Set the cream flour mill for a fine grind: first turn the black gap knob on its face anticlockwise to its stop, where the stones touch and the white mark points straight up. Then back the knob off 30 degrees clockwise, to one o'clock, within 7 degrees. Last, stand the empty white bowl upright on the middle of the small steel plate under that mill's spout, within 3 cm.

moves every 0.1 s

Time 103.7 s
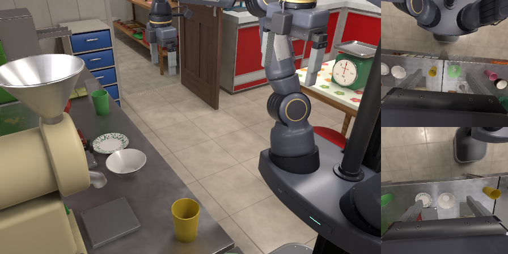C532 R481587481500600500550500414110e557538496 L551559400500600500550500414110e619533379

R502499500 L502499500500500500460
L499501500499501501460
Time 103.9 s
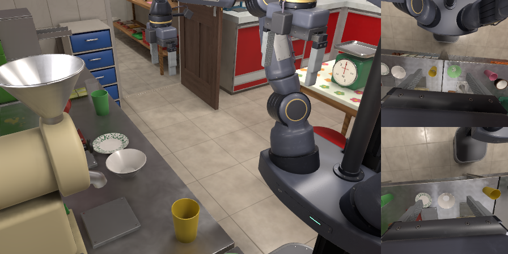C532 R481587481500600500550500414110e557538496 L551559400500600500550500414110e619533379

L495504500497502502460
L487508500494504503500
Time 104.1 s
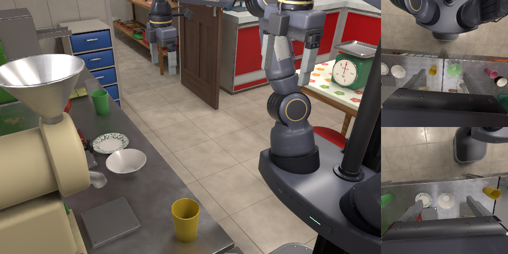C532 R481587481500600500550500414110e557538496 L548561400498600497549498413087e619533379

L478512501490506505465
L468517501486508507500
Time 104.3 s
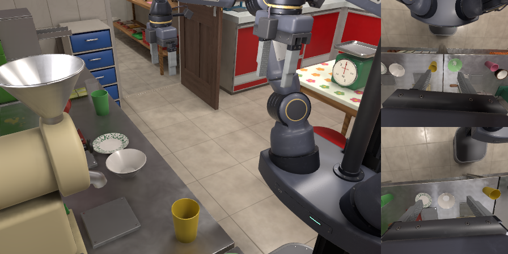C532 R481587481500600500550500414110e557538496 L542564400494599488544492411060e616533382

L460521502483510509500
L454523503481512511500
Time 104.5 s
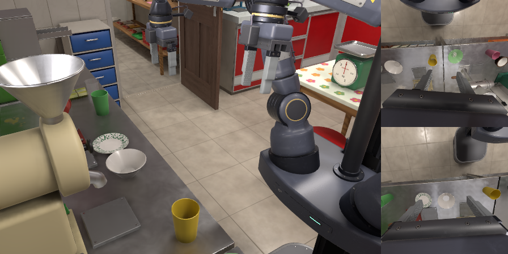C532 R481587481500600500550500414110e557538496 L533569400486596476538483409059e612534385

L451524503479513511500
L451524503479513511500
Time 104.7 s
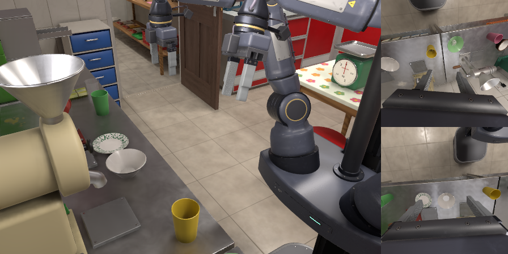C532 R481587481500600500550500414110e557538496 L525573401479592466533474409059e608535390

L451524503479513512500
L450523503479513512500
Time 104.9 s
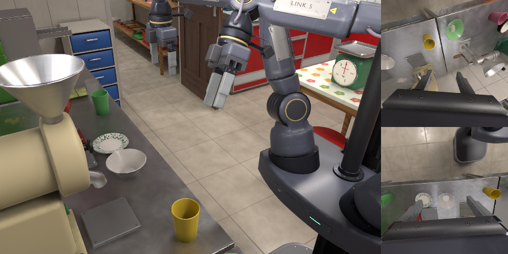C532 R481587481500600500550500414110e557538496 L511579402465581452525459412059e604537395

L450522504478513512500
L450522505479513512500
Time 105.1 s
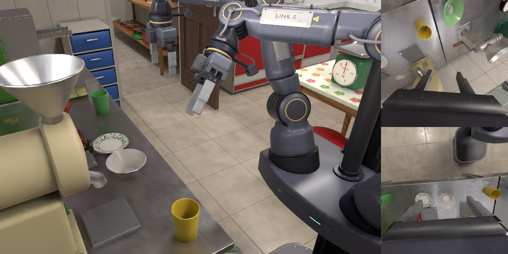C532 R481587481500600500550500414110e557538496 L500584403454569444521447418059e599540401

L449523506479514512500
L450522505479514511500
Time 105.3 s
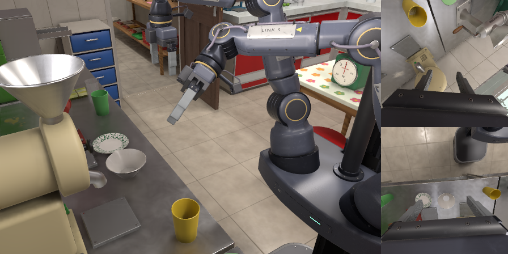C532 R481587481500600500550500414110e557538496 L488589404443556440517436425059e594543407

L451521506479513511500
L451521507479513512500
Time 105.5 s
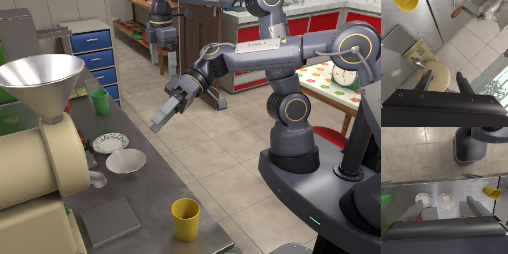C532 R481587481500600500550500414110e557538496 L478594405434542438516426434059e589548413

L451521507479513512500
L452521507480513511500
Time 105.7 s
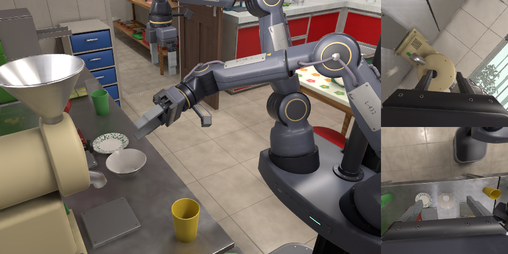C532 R481587481500600500550500414110e558538496 L467599407425526439516418445059e583556419

L453519507481513511500
L458516505483511509500
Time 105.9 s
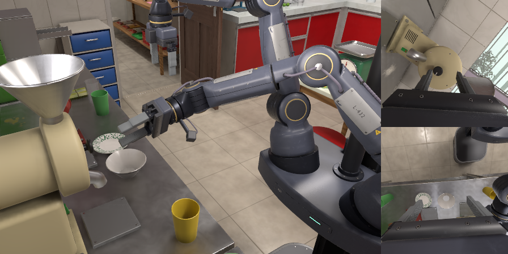C532 R481587481500600500550500414110e558538496 L457603408419512443518412455059e577564425

L465513502486509507500
L474508500491506506500
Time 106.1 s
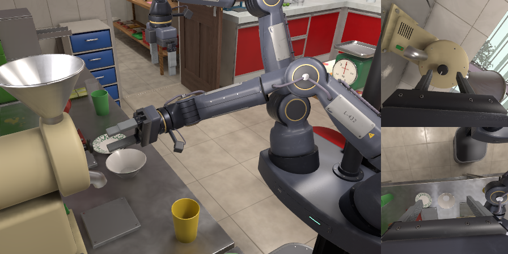C532 R481587481500600500550500414110e558538496 L449606409415504447519409463059e572572427

L482504498495504504500
L489501497498502502500
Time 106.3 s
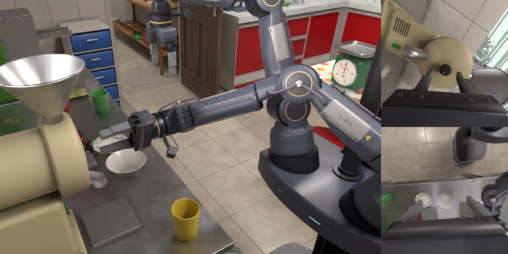C532 R481587481500600500550500414110e558538496 L446607409414501449520409465059e569577427

L495499496
hold
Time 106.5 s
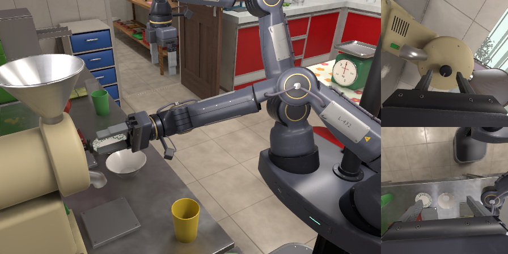C532 R481587481500600500550500414110e558538496 L445607408414500449520409465059e568578427

L501498499
hold
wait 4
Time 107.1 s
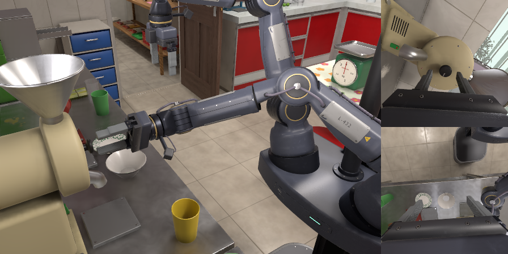C532 R481587481500600500550500414110e558538496 L445607408414500449520409465059e568578426

L503498499
hold
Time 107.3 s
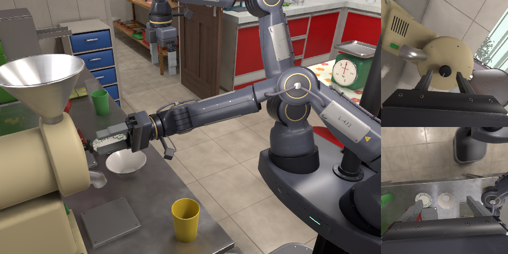C532 R481587481500600500550500414110e558538496 L445607408414500449520409465059e568578426

hold
hold
L497498496
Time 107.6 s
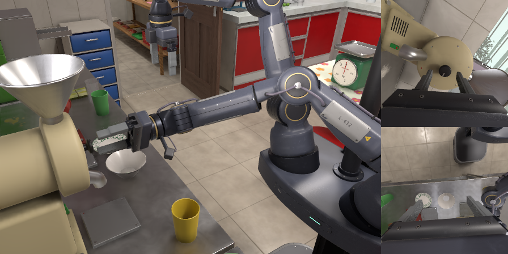C532 R481587481500600500550500414110e558538496 L445607408414500449520409465059e568578427

L492497492500500500489
L490498491
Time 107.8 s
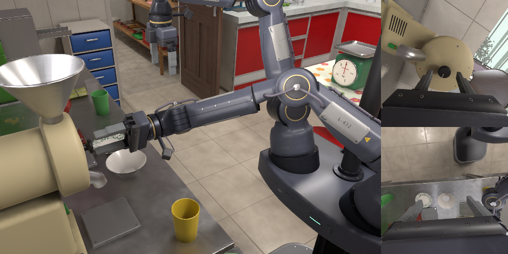C532 R481587481500600500550500414110e558538496 L443606406414500449520409465059e567579425

L491498492
L494499495
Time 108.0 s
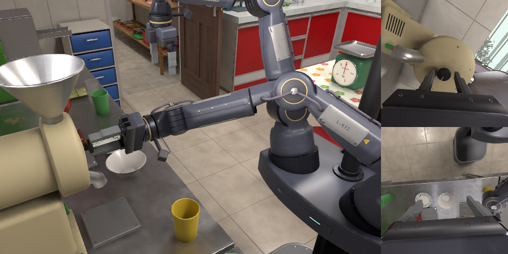C532 R481587481500600500550500414110e558538496 L441606405414500449520409465048e565580423

L497499497
L499499499
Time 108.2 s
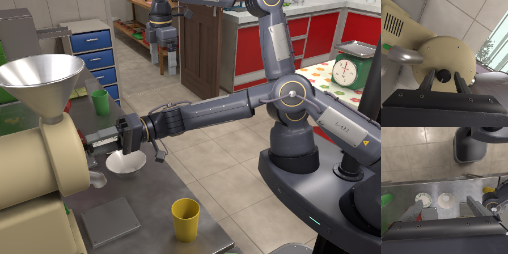C532 R481587481500600500550500414110e558538496 L439606404414500449520409465048e564581423

hold
hold
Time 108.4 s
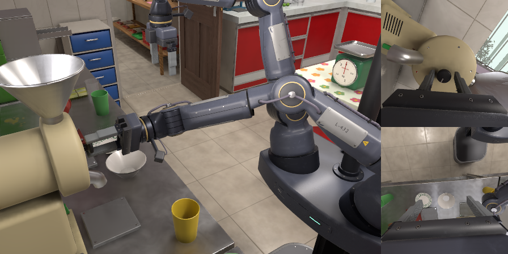C532 R481587481500600500550500414110e558538496 L439606404414500449520409465048e564581422

L502499499500500501460
L502498499500500501460
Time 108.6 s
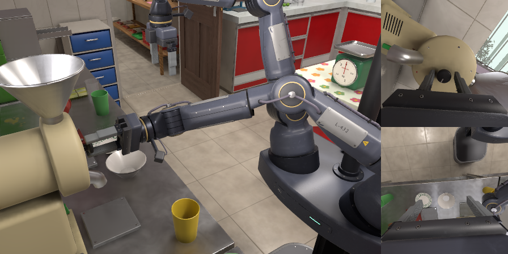C532 R481587481500600500550500414110e558538496 L439606404414500449521409465048e564581422

L502499500500500500460
hold
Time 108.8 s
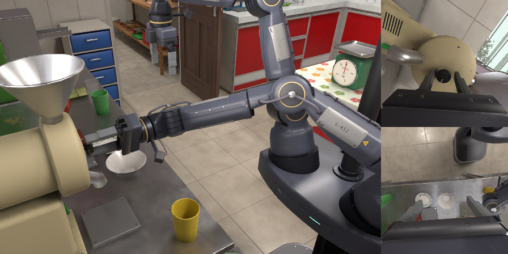C532 R481587481500600500550500414110e558538496 L439606404414500449521409465048e564581423

hold
L502498499500500500463
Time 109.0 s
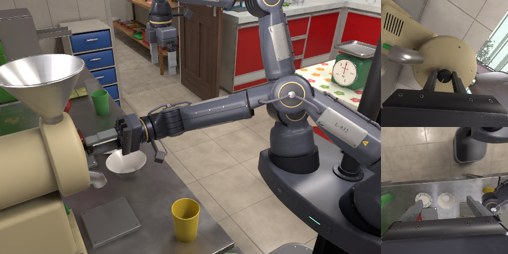C532 R481587481500600500550500414110e558538496 L439606404414500449520409465035e564581423

L502497499501500501500
L502497499505500503500
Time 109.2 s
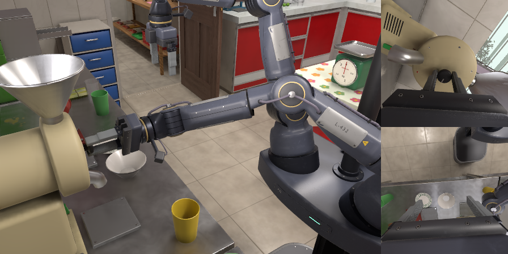C532 R481587481500600500550500414110e558538496 L439606404414500449521409464035e564581423

L502497499510500507500
L502497499519500512500
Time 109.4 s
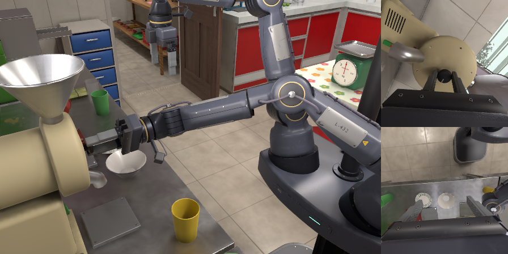C532 R481587481500600500550500414110e558538496 L439607404414500449524413458035e564581423

L502497499527500517500
L502497499535500521500
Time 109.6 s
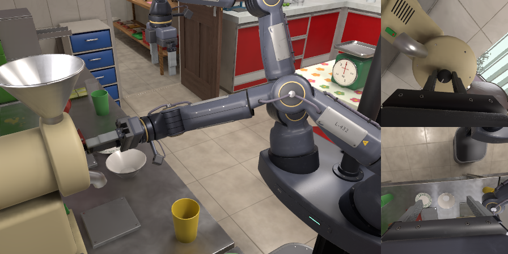C532 R481587481500600500550500414110e558538496 L439607404414500449534426441035e564581423

L502497499539500523500
L502497499541499525500
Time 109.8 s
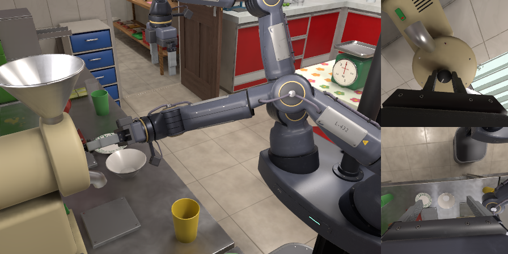C532 R481587481500600500550500414110e558538496 L439607404414501450544452424035e564581423

L502497499541499525500
L502497499538499523500
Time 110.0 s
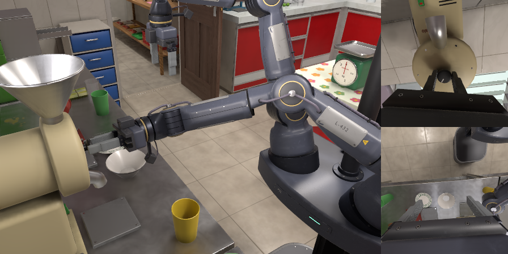C532 R481587481500600500550500414110e558538496 L439607404414501450550486414035e564582424

L502497498534499521500
L502497498527499517500
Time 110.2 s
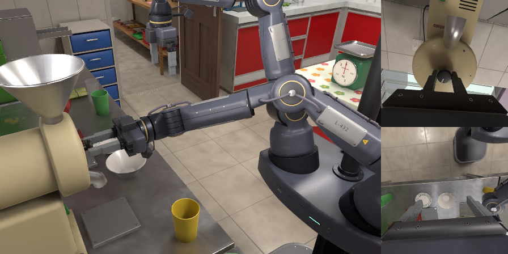C532 R481587481500600500550500414110e558538496 L439607404413501450549516415035e564582424

L502497498521499513500
L502497498514499509500
